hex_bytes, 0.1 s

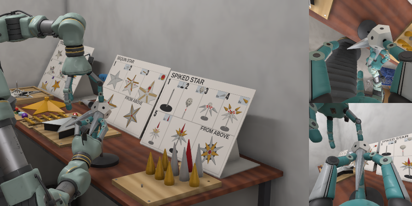R -188 458 1534, 17 -47 87, 84 53 12, 17, tips 0 -18 145, 16 7 145, -12 7 145. L -242 392 1575, 7 100 1, 99 -7 11, 115, tips 0 67 146, 57 -33 147, -56 -33 147. Base. Camera 595, 0 25 97, 100 0 0

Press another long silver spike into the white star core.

8057FF7C5800800800DE98008008008008008008008008008058088008008008004E78007F3801800800800800800800800800800
